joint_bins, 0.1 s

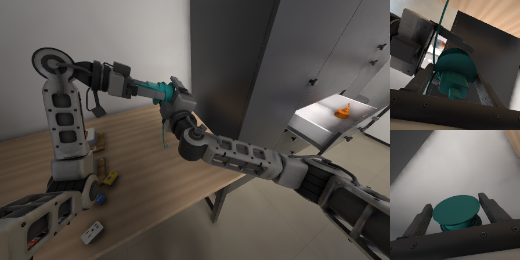R joints 56 9 -77 104 -31 -58 16, 513 131 420, 87 47 12, -12 46 -88, 88. L joints 38 18 7 113 -111 100 165, 490 163 439, 47 -75 -45, 80 58 -13, 78. Torso joints 445. Base. Head 6 42. Camera 123 8 625, 74 7 -67, 10 -100 0

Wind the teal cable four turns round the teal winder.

128 128 128 128 128 128 128 204 128 128 128 128 128 128 128 159 128 128 128 128 128 128
